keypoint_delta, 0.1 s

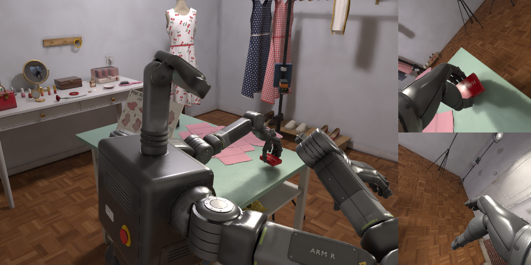R 402 473 728, 25 97 7, 93 -26 25, 96, tips 15 -12 123, 21 106 124, 4 106 125, -13 107 122, -28 104 102. L 322 665 1348, 0 100 1, -86 0 -51, 50, tips 15 -14 124, 21 -79 125, 4 -78 125, -12 -78 122, -27 -75 109. Base. Camera 1516, 0 37 93, 100 0 0

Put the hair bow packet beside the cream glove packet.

R500500500t500500500 L459489490514500504488501491t500486498i500507500m500505499r500502500l500501500 B500500500
